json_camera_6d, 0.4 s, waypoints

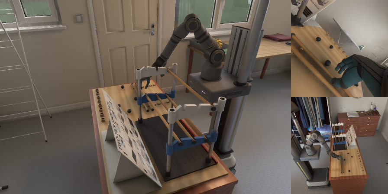R -14 -67 1314, -14 87 47, -94 3 -33, 21, tips 13 23 105, 20 56 105, 5 56 105. Base. Camera 704, -2 -86 -51
{"arm": {"position": [-0.014, -0.067, 1.314], "rotation": [0.306, 0.487, -0.818, -0.942, 0.032, -0.334], "gripper": 0.021, "thumb": [0.013, 0.023, 0.105], "index": [0.020, 0.056, 0.105], "middle": [0.005, 0.056, 0.105]}, "base": [0.000, 0.000, 0.000]}

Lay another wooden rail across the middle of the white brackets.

{"arm": {"position": [-0.013, -0.017, 1.339], "rotation": [0.306, 0.487, -0.818, -0.942, 0.032, -0.334], "gripper": 0.019, "thumb": [0.013, 0.023, 0.105], "index": [0.020, 0.056, 0.105], "middle": [0.005, 0.055, 0.105]}, "base": [0.000, 0.000, 0.000]}
